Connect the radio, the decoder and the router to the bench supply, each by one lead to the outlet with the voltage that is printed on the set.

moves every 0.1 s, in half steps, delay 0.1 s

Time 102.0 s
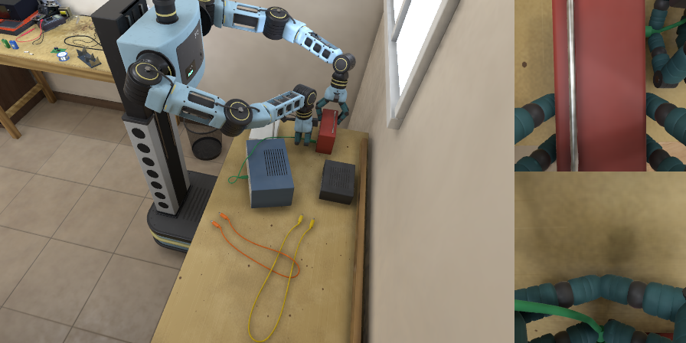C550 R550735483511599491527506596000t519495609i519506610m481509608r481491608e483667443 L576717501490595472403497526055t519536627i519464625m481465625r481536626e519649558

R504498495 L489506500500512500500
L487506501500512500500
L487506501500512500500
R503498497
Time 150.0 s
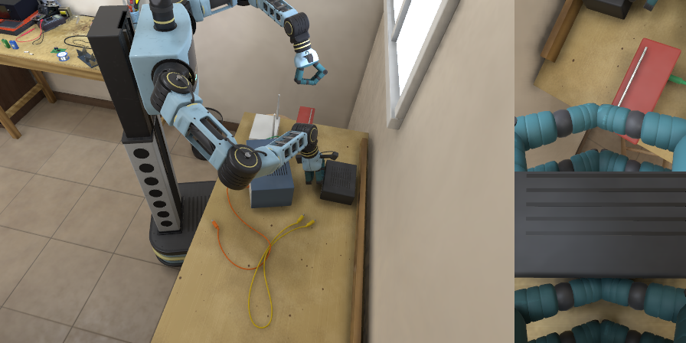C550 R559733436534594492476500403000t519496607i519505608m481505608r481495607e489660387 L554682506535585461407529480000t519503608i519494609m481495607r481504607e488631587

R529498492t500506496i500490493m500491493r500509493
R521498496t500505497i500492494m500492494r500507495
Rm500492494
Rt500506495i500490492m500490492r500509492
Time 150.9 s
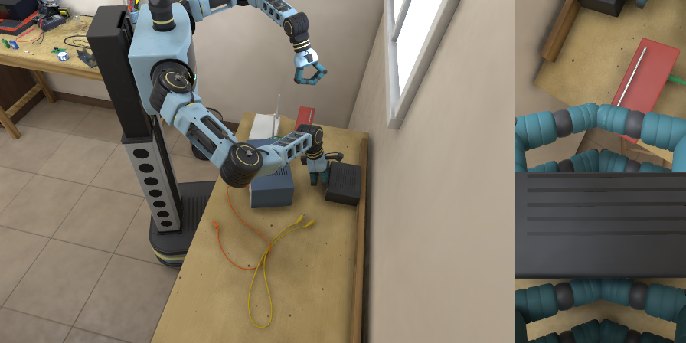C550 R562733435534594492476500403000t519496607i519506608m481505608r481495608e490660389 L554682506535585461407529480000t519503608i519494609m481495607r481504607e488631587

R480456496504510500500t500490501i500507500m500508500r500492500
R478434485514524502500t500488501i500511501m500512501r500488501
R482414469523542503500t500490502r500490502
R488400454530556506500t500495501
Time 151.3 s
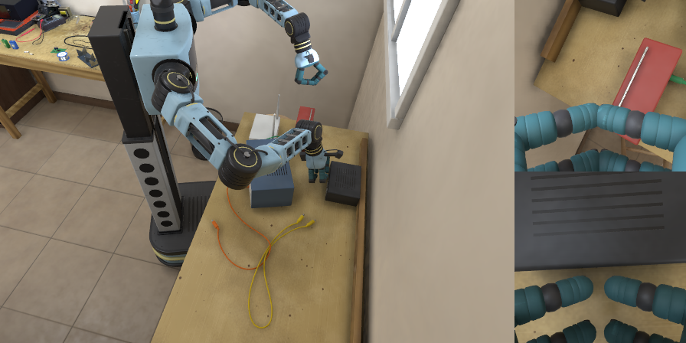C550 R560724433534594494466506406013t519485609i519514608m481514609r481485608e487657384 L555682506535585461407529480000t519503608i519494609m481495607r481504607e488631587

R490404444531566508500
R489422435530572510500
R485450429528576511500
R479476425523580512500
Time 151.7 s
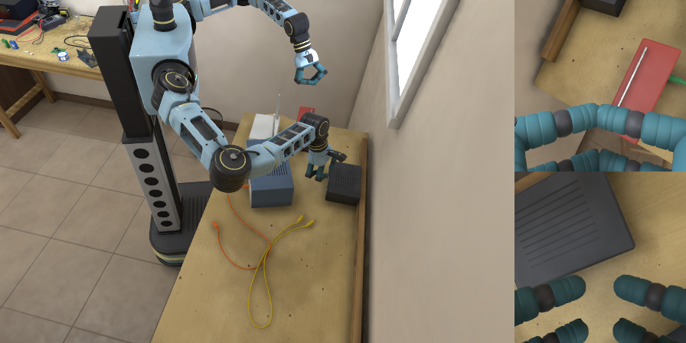C550 R558711422527596499429519432018t519483609i519517609m481517609r481483609e482652378 L555682505535585461407529480000t519503608i519494609m481495607r481504607e488631587

R476494421521582513500
R474502420518582514500
R473504422516584513500e475482481
R472506424514584514500e478486485
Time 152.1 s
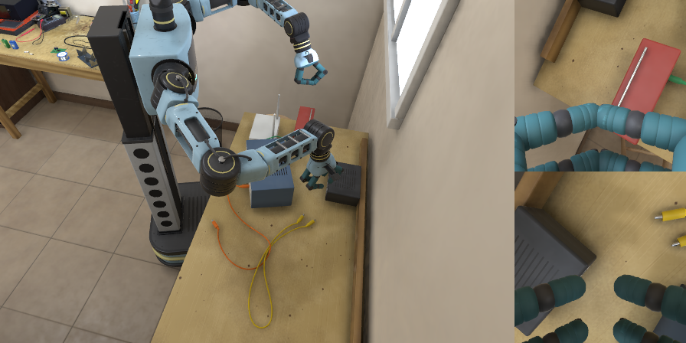C550 R554711411521598498407519468018t519483609i519517609m481517609r481483609e476650374 L555682505535585461407529480000t519503608i519494609m481495607r481504607e488631587

R471506426512584513500
R473506429510584513500
R472510435507582514500
R473518444504580517500
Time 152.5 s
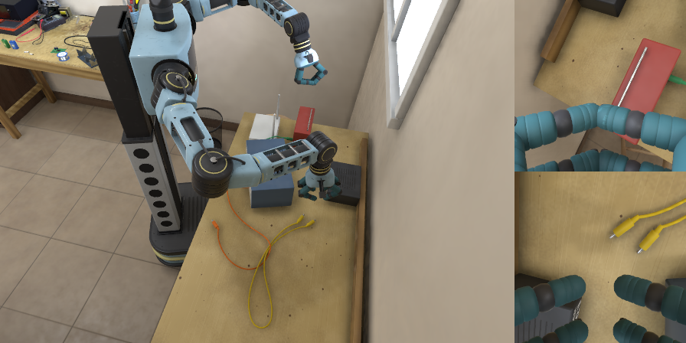C550 R550712398512599497402513515018t519483609i519517609m481517609r481483609e472648372 L555682505535585461407529480000t519503608i519494609m481495607r481504607e488631587

R473526455499576519500
R476534464496572520500
R476538473492568520500
R477542476490566520500
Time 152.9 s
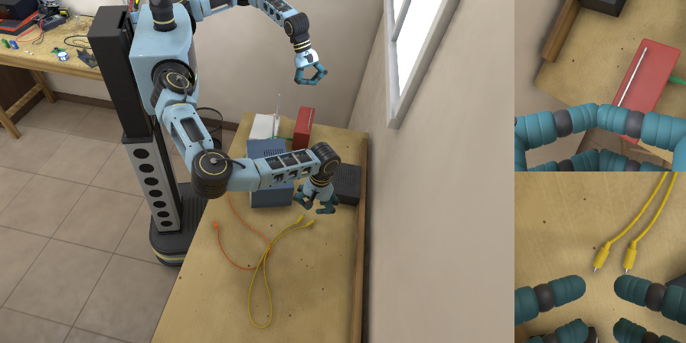C550 R545718391498600494418502558018t519483609i519517609m481517609r481483609e474650373 L555682505535585461407529480000t519503608i519494609m481495607r481504607e488631587

R478546480487564521500
R480550481486560518500
R484554487488548514500
R488556493490532509500
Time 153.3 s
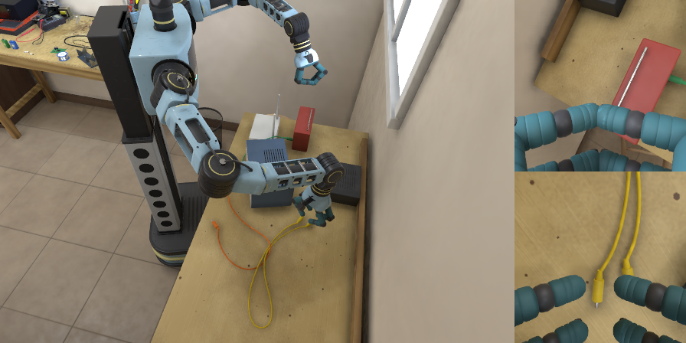C550 R542727388485598490441499581018t519483609i519517609m481517609r481483609e478653376 L555682505535585461407529480000t519503608i519494609m481495607r481504607e488631587

R491546496
R496528500
hold
R497502501
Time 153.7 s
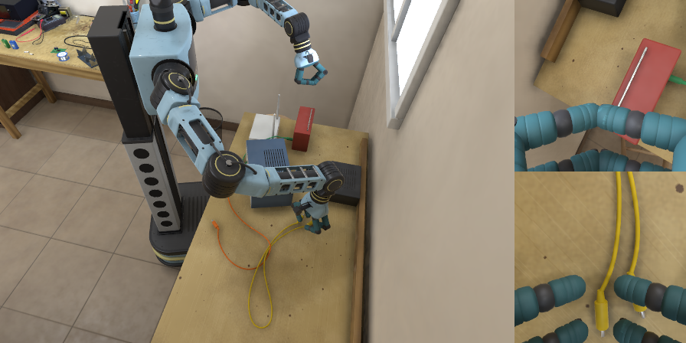C550 R542732387483598489444500583018t519483609i519517609m481517609r481483609e479656377 L555682505535585461407529480000t519503608i519494609m481495607r481504607e488631587

hold
hold
R495510502498508506500
R493524501494514509500
R490532503494514510500
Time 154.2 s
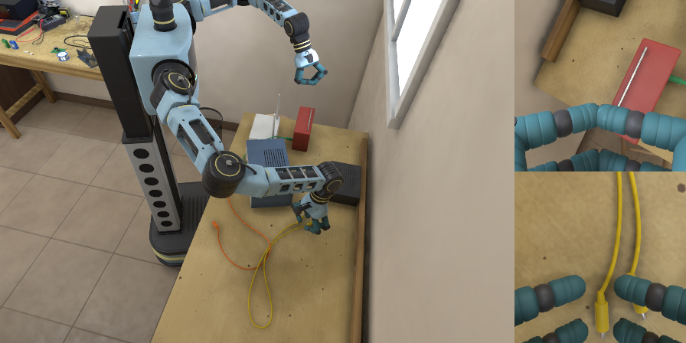C550 R541733387481597488447500585018t519483609i519517609m481517609r481483609e480657378 L554682505535585461407529480000t519503608i519494609m481495607r481504607e488631587

R493532501
hold
R497510501
hold
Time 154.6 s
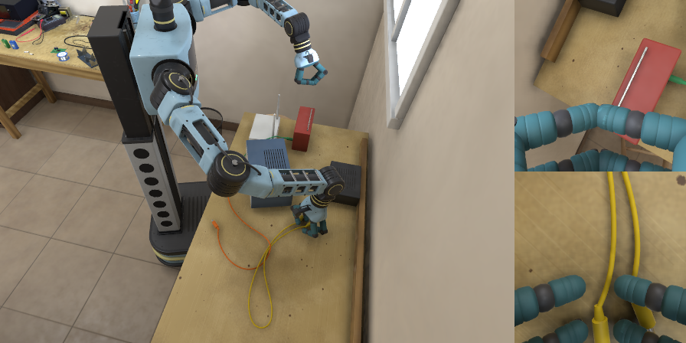C550 R541737387478597487450500587018t519483609i519517609m481517609r481483609e482659380 L555682505535585461407529480000t519503608i519494609m481495607r481504607e488631587

hold
hold
Rt500505500i500495500m500496501r500504501
hold
Rt500505500m500496501r500504501
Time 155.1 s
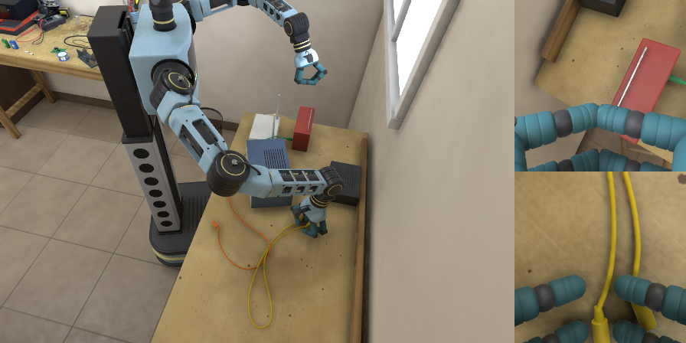C550 R541737387478597487450500587013t519485609i519515609m481515608r481485608e482659380 L554682505535585461407529480000t519503608i519494609m481495607r481504607e488631587

Rt500501499i500498499m500499500r500501500
Rt500503498i500495497m500495498r500505498
Rt500505496i500492494m500492495r500508495
Rt500504497i500494496m500493496r500507496
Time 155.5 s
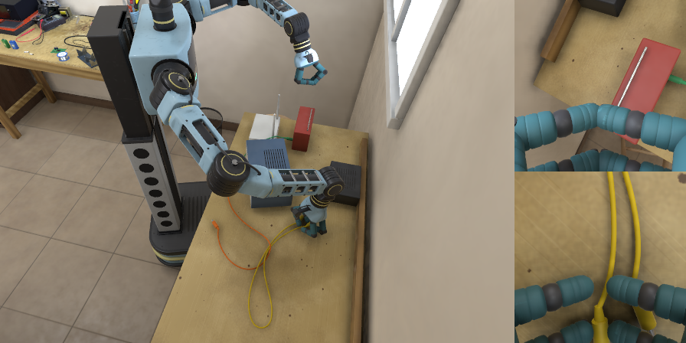C550 R541738387478597487450500587004t519489608i519510607m481512608r481488608e482659380 L554682505535585461407529480000t519503608i519494609m481495607r481504607e488631587

Rt500498502i500503503m500500502r500500502
hold
Rr500500503
Rm500500502r500500502
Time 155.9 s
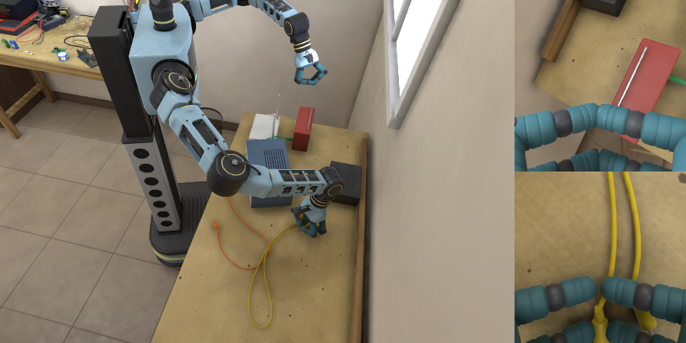C550 R541737387478597487450500587005t519489609i519510608m481512608r481488608e482659380 L554682506535585461407529480000t519503608i519494609m481495607r481504607e488631587

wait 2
R497500501m500499502
R497498501r500500502
R497490501
R496484500
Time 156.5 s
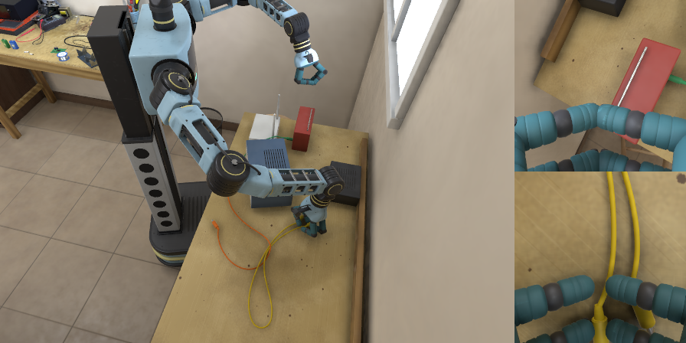C550 R541737387478597487450500587006t519489609i519511609m481512610r481488610e482659380 L555682506535585461407529480000t519503608i519494609m481495607r481504607e488631587

R493480497500488500500m500499500r500501500
R489480496501474496500
R483482493503456493500r500502499
R478484489502440490500m500499498r500502498
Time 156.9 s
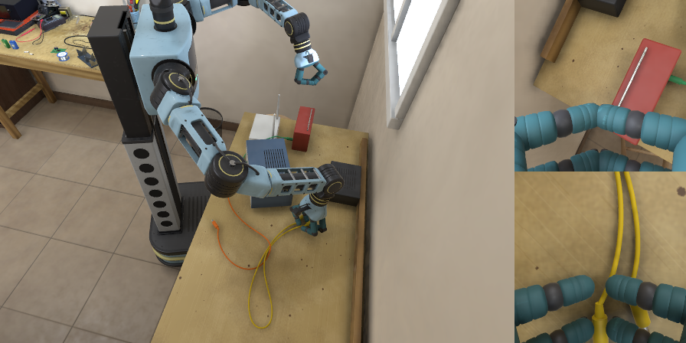C550 R540734387481597486441500580006t519489609i519511609m481512611r481488611e479657378 L555682505535585461407529480000t519503608i519494609m481495607r481504607e488631587

R475486488501428492500
R475490488499422491500m500499498r500502498
R477494488497422492500m500498498r500502498
R478496491494424493500
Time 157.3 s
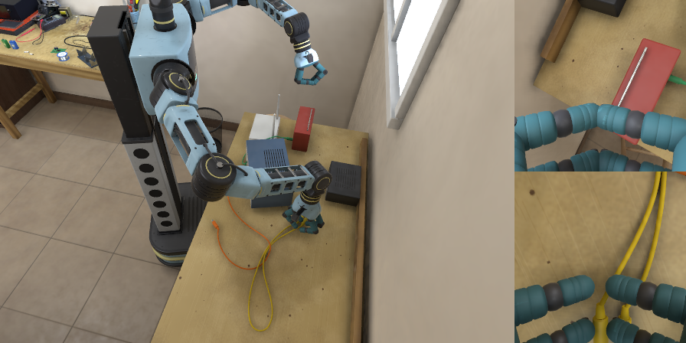C550 R536733384493598480413504550006t519489609i519511609m481512610r481488610e472653372 L555682505535585461406529480000t519503608i519494609m481495607r481504607e488631587

R477498493493428495500m500498498r500502498
R479498494491430496500
R479500494488430497500
R480498496486430497500
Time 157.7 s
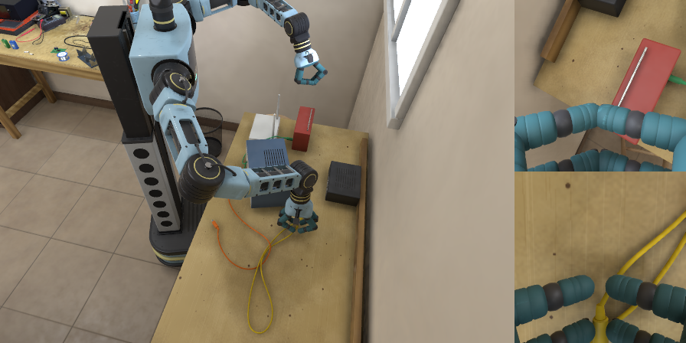C550 R533733383507596474401508506007t519489609i519511609m481512609r481489609e466649369 L555682505535585461406529480000t519503608i519494609m481495607r481504607e488631587

R480500496484432498500
R479500498483432500500
R480498501483436500500
R480498501483440500500
